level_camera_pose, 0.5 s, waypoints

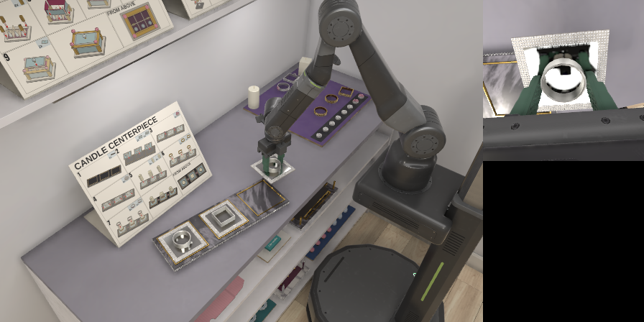R 104 1021 1075, 0 100 0, 79 0 62, 55. Base. Camera 1107, 0 68 73, 100 1 0
R526755519500600500579500562055 B500500500

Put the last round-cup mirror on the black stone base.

R515757496500600500580500560045
